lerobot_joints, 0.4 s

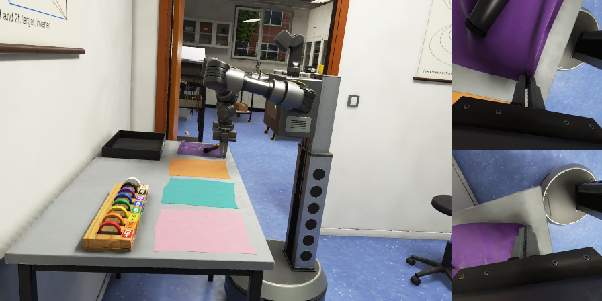R joints 105 14 -116 135 -64 -5 120, 356 -128 16, 0 0 -100, -100 5 0, 2. L joints 103 10 -112 129 -66 -2 114, 367 92 15, -1 0 -100, -100 5 1, 7. Torso joints 688. Base. Camera 546 1766 464, -11 -96 -25, -99 9 9
{"right_j1.pos": 104.8, "right_j2.pos": 13.6, "right_j3.pos": -115.9, "right_j4.pos": 134.7, "right_j5.pos": -64.0, "right_j6.pos": -4.8, "right_j7.pos": 119.6, "right_grip.pos": 2, "left_j1.pos": 102.7, "left_j2.pos": 9.6, "left_j3.pos": -112.2, "left_j4.pos": 128.7, "left_j5.pos": -66.3, "left_j6.pos": -2.1, "left_j7.pos": 113.6, "left_grip.pos": 6, "t1.pos": 687.8, "forward.pos": 0.0, "left.pos": 0.0, "turn_left.pos": 0.0}

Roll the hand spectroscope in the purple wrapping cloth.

{"right_j1.pos": 104.3, "right_j2.pos": 13.6, "right_j3.pos": -116.1, "right_j4.pos": 134.3, "right_j5.pos": -64.0, "right_j6.pos": -5.2, "right_j7.pos": 119.2, "right_grip.pos": 0, "left_j1.pos": 102.2, "left_j2.pos": 9.5, "left_j3.pos": -112.5, "left_j4.pos": 128.5, "left_j5.pos": -66.3, "left_j6.pos": -2.5, "left_j7.pos": 113.3, "left_grip.pos": 3, "t1.pos": 687.7, "forward.pos": 0.2, "left.pos": 0.0, "turn_left.pos": 0.0}
